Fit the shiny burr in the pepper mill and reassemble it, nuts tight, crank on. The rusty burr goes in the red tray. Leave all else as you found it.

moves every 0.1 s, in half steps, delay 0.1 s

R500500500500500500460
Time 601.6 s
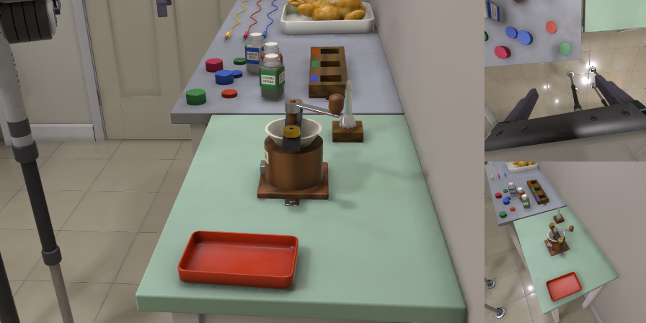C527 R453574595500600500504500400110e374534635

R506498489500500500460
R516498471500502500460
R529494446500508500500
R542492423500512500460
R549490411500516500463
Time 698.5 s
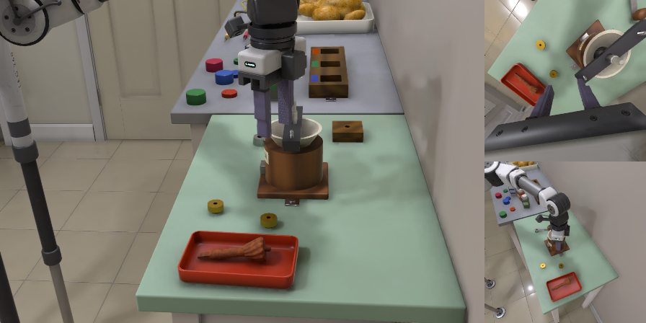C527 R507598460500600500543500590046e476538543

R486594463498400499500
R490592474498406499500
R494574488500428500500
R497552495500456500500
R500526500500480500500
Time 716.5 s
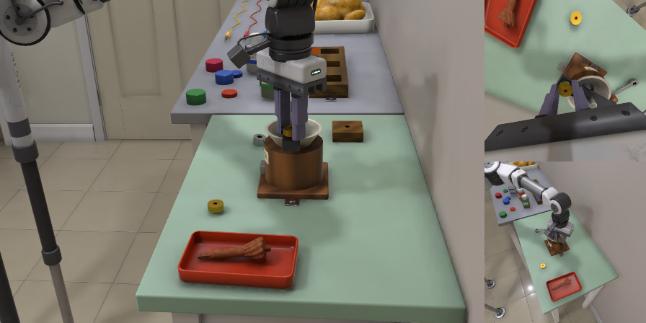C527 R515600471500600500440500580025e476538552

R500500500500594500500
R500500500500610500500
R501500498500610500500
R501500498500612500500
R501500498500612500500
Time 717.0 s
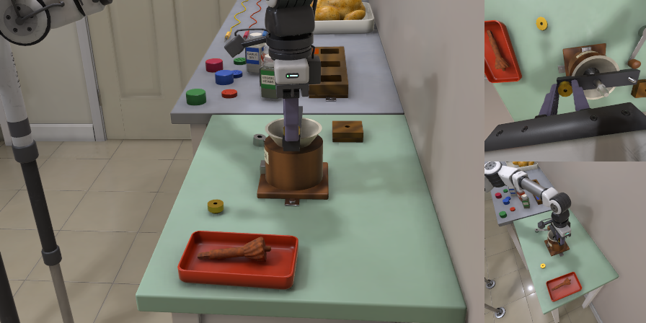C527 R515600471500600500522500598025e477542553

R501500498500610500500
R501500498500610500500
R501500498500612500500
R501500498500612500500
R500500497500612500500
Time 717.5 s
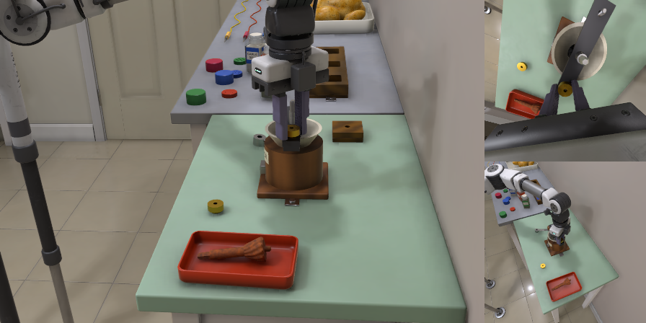C527 R515600471500600500595500531025e478545554

R500500497500612500500
R500500497500612500500
R500500497500612500500
R500500497500612500500
R500500497500610500500
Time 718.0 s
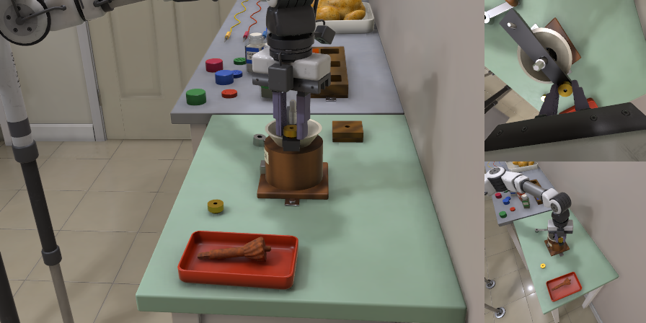C527 R515600471500600500574500433025e478548554

R500500497500610500500
R500500497500612500500
R498500499500612500500
R498500499500612500500
R498500499500612500500
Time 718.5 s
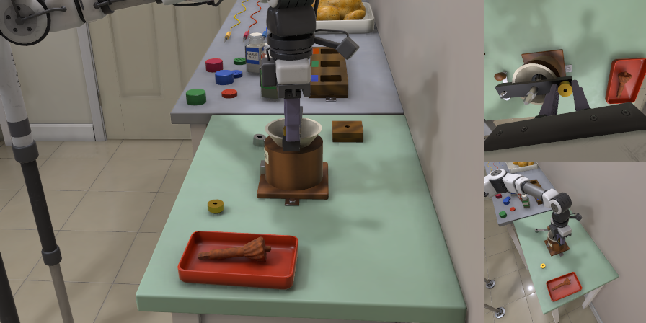C527 R515600471500600500480500402025e479550553

R498500499500604500510
R498500499498566499508
hold
hold
R500498500500500500500
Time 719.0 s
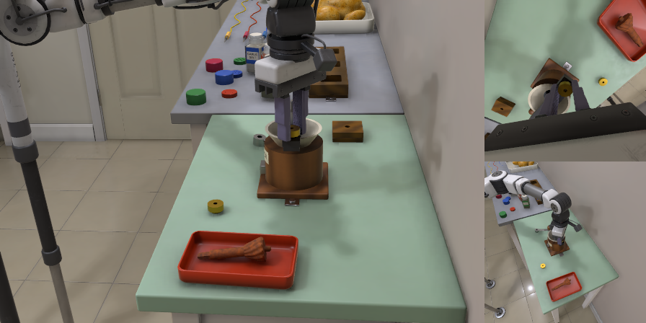C527 R515600471500600500428500431025e479551553

hold
hold
hold
R500502500500492500500
R500502500500454500500
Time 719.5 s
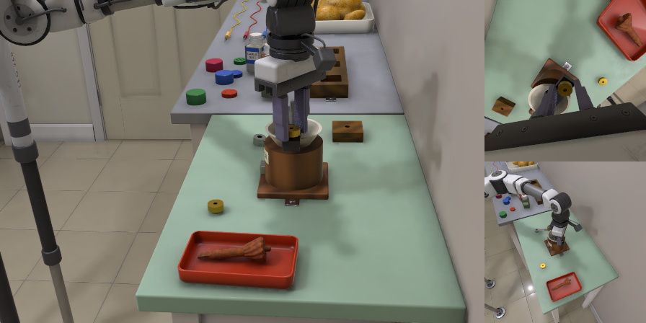C527 R515600471500600500428500431033e479551553

R500500500500412500500
R500500500500392500500
R500500500500388500500
R500500500500388500500
R500500500500388500500
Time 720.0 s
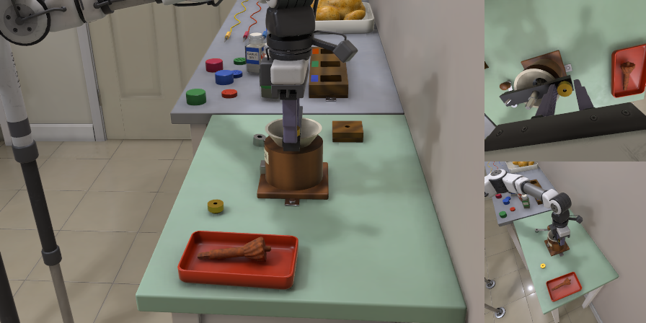C527 R515600471500600500505500400033e479549553

R500500500500390500500
R500500500500390500500
R500500500500388500500
R500500500500388500500e499498502
R500500500498388499500
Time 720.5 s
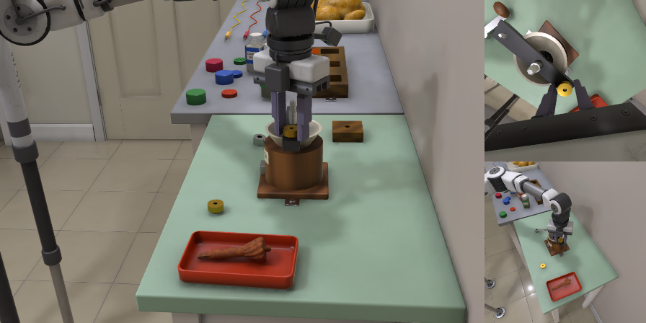C527 R515600471500600501589500454033e478547553

R500500500498388499500
R500498500499390502500
R500500500499390502500
R500500500500388500500
R500500500500388500500
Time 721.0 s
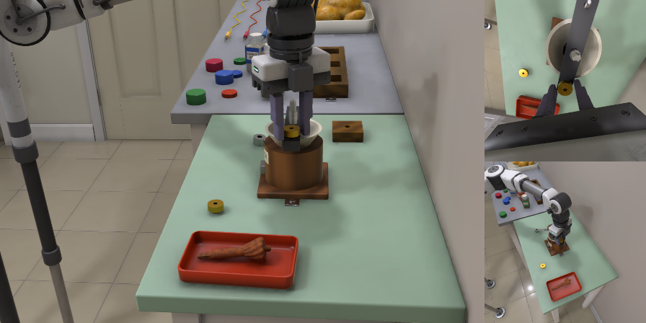C527 R515600471500600500585500553033e478544553

R500500500500390500500
R500500500500390500500
R500500500500388500500
R500500500500388500500
R499500502500388500500
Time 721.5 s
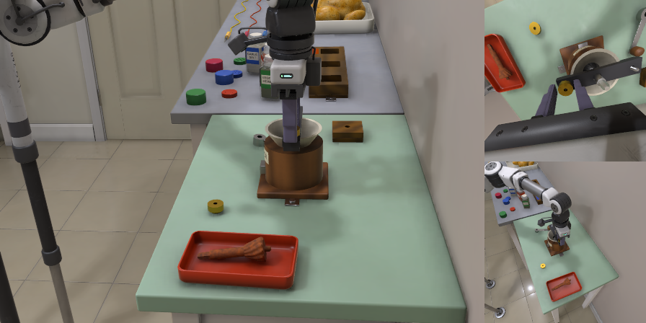C527 R515600471500600500496500600033e477540553

R500500500500388500500
R500502500500390500500
R500500500500398500500
R500500500500434500500
R500500500500476500500
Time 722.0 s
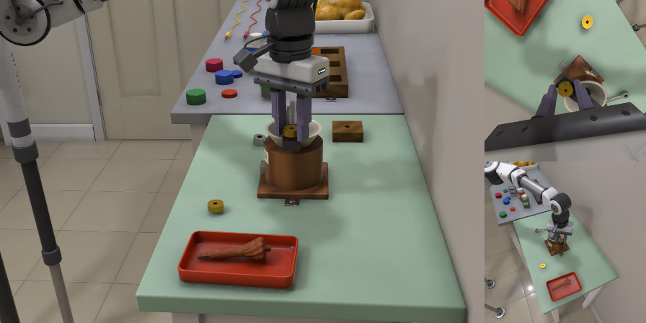C527 R515600471500600500415500553033e475536552

hold
R500500500500500500466
hold
hold
hold
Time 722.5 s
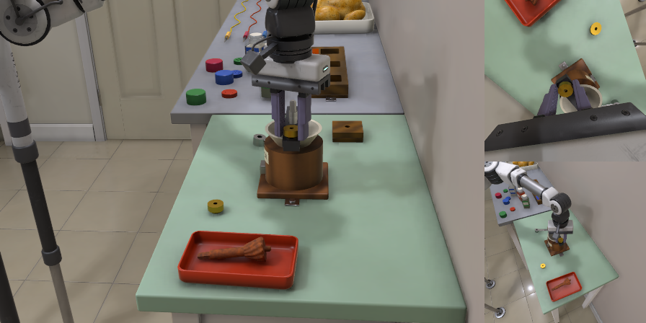C527 R515600471500600500413500549026e475536552

hold
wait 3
R500500500500548500500
R500500500500594500500
R500500500500610500500
R500498500500610500500
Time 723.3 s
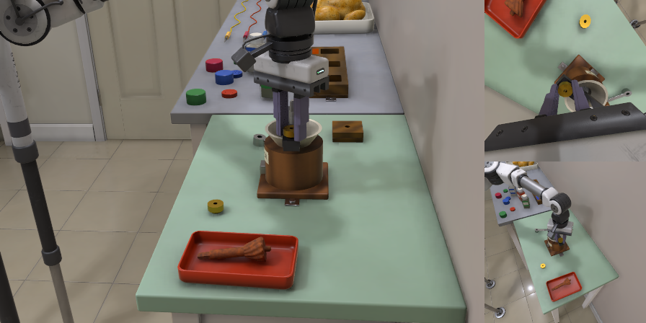C527 R515600471500600500442500582026e476538553

R500498500500610500500
R501498498500612500500
R501498498500612500500
R501498498500612500500
R501498498500610500500
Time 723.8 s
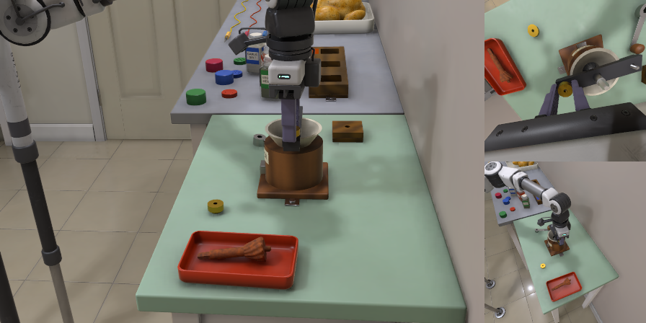C527 R515600471500600500541500591026e477543553

R501498498500610500500
R501498498500612500500
R501498498500612500500
R500498497500612500500
R500498497500612500500
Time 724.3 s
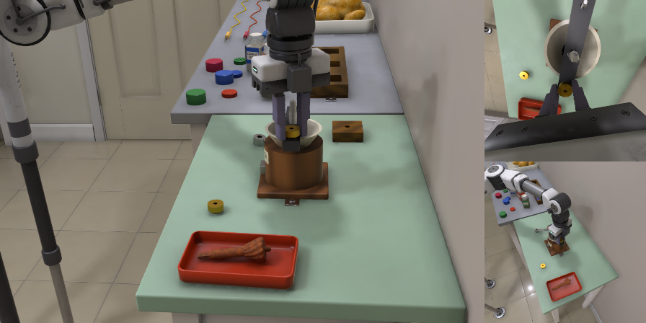C527 R515600472500600500599500510026e478546554

R500498497500612500500
R500498497500612500500
R500498497500612500500
R500498497500612500500
R500498497500610500500
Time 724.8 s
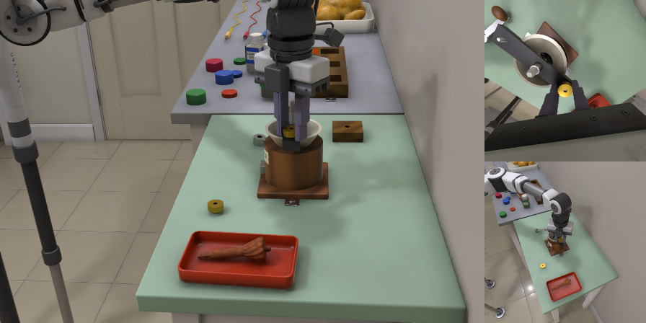C527 R515600471500600500559500419026e479549553

R500498497500610500500
R498498499498614499500
R498498499498616499500
R498498499500616500500
R498498499500610500500
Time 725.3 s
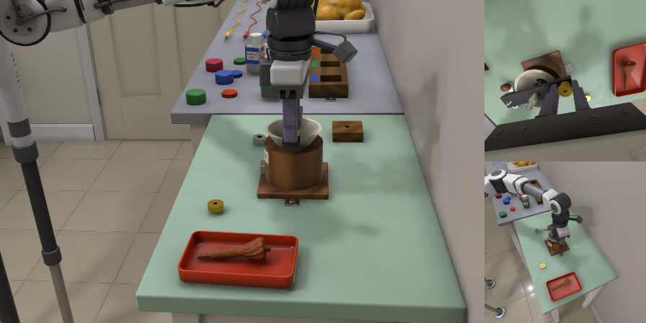C527 R515600471500600500463500407025e479551553

R498498499500574500500
hold
hold
hold
R500498500
hold
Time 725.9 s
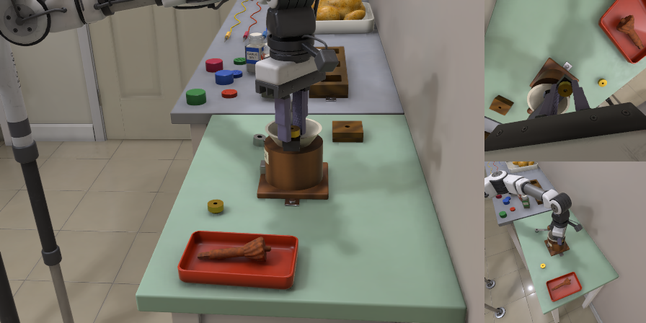C527 R515600471500600500429500429026e479551553

R500496500500506500500
hold
hold
R498496499500506500514
hold
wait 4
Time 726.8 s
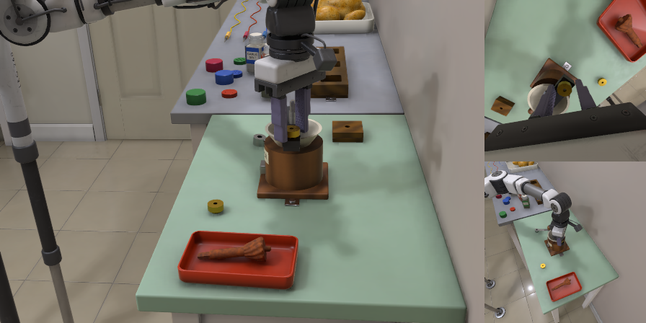C527 R515600471500600500428500431040e479551553

hold
hold
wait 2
R502502501
hold
hold
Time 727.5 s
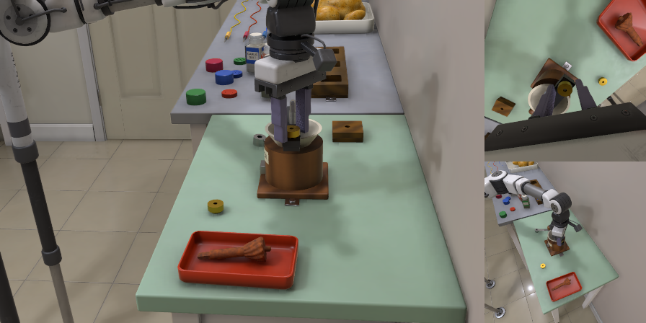C527 R515600471500600500427500431040e479551553

hold
R500482500
R496464499500492500506
R480462496498460499500
R462474492500426500500
R451496491500406500500
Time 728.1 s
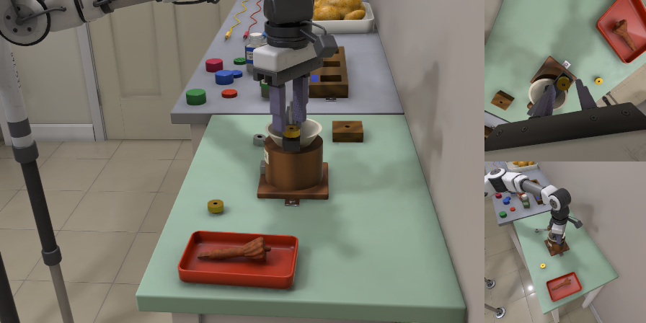C527 R512594471500600500443500418040e478547554

R446514490500400500500
R448526491500398500500
R449530492499398502500
R452534492499398502500e502508504
R454538493499396502500
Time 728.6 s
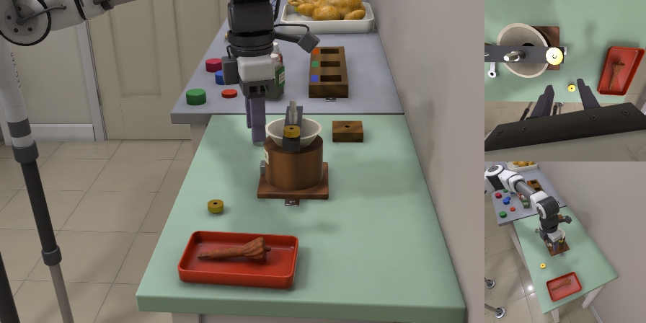C527 R498599468501600500532500405046e478546556

R455542492499396502500
R459544493502398501500
R462546492502398501500
R465548492500398500500
R473550496497398500500
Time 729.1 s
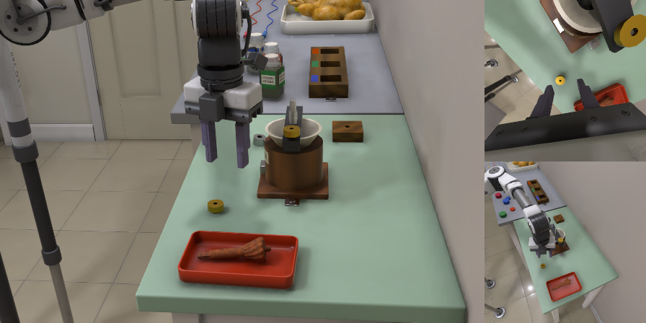C527 R487611465500600501596500472046e478548554

R477550497499404502500
R487544497500426500500
R494534498500452500500
R497518500500476500500
R500506500500492500500
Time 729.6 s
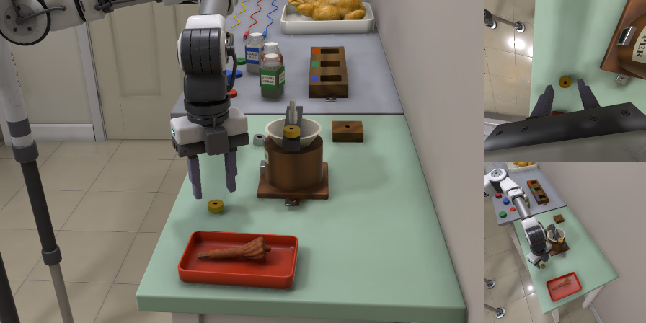C527 R483622465500600500592500538046e479550554

R500500500
hold
hold
R503514500
R503526500
R501532498
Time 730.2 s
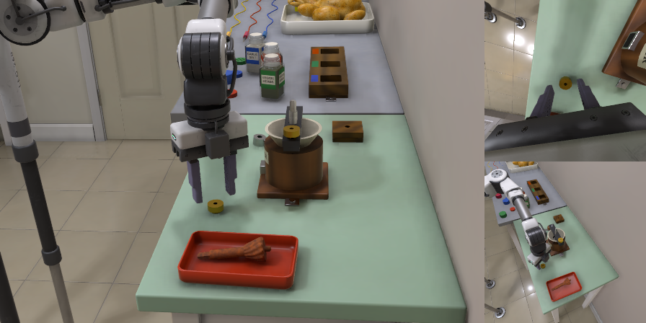C527 R483624465500600500592500539046e479552553

R500528500
R500516500
R500506500
hold
R500500500500500500460
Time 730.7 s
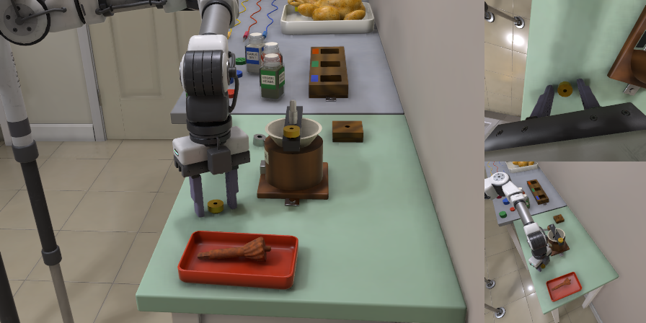C527 R483629464500600500592500539046e479554553

R500500500500500500460
R500500500500500500460
R500500500500500500460
hold
hold
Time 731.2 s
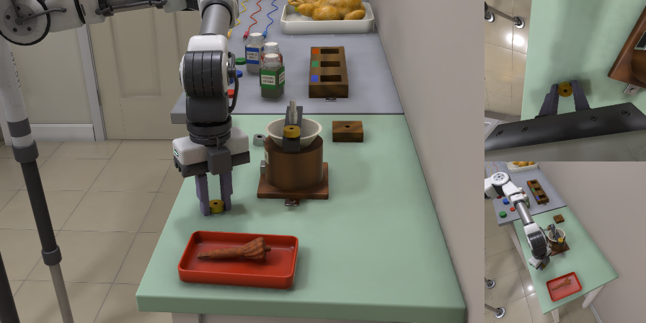C527 R483629464500600500592500539025e479554553

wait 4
R502480501500492500500
R505458504500478500500
R511436512500446500500
R519420521500416500500
R530416530500402500500e489452530
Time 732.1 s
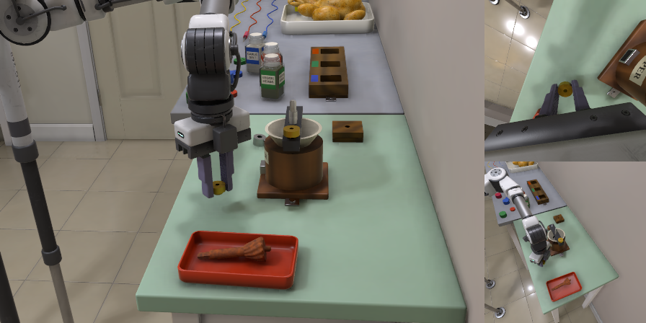C527 R485616467500600500570500571025e478546556

R538420536500398500500e487454535
R543426543500396500500
R546432548500396500500
R551436552500396500500e482462535
R555442553502396501500e489486535
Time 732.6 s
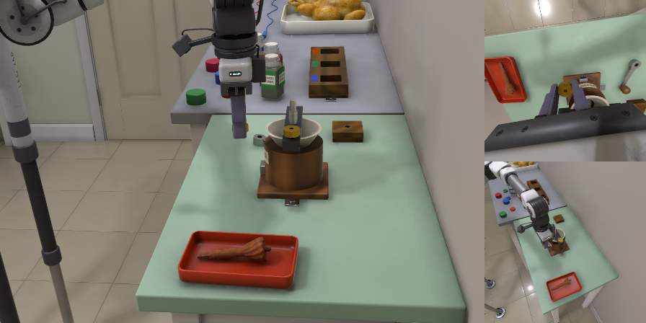C527 R497596479500600500481500598025e473534566

R558450555500396500500e489488535
R560460559500398500500e492500535
R563472565500398500500e492504535
R565492563500398500500e492498529
R552520550500404500500
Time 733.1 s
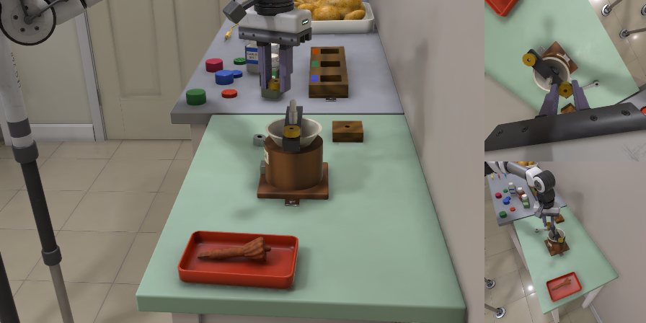C527 R514587496500600499408500540025e471533575

R536546535500418500500
R520546519501450498500
R508534506501480498500
R498516499500494500500
hold
